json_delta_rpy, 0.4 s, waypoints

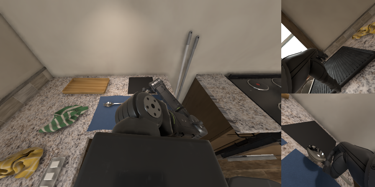R 14 -641 969, 1 -11 -99, 12 -99 11, 0, tips 15 30 90, 16 44 92, 6 37 54, -9 36 48, -18 34 43. L 417 230 1023, 53 -1 -85, -85 0 -53, 81, tips 13 10 103, 18 -89 104, 3 -90 105, -11 -90 102, -24 -88 86. Base. Head -86 46. Camera 55 -81 1513, 5 -69 -72, -100 -7 0

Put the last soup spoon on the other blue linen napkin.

{"right": {"position": {"x": -25.7, "y": 57.9, "z": -7.0}, "rotation": {"roll": 0.3, "pitch": -0.1, "yaw": 0.1}, "thumb": {"thumb_x": 0.2, "thumb_y": 3.5, "thumb_z": -1.5}, "index": {"index_x": 0.4, "index_y": -3.9, "index_z": -2.2}, "ring": {"ring_x": -0.2, "ring_y": 0.2, "ring_z": -0.2}, "little": {"little_x": 0.3, "little_y": 0.0, "little_z": -0.1}}, "left": {"position": {"x": 0.0, "y": 0.1, "z": 0.0}, "rotation": {"roll": 0.0, "pitch": 0.1, "yaw": 0.0}}, "base": {"forward": -0.1, "left": 0.0, "turn_left": 0.0}}
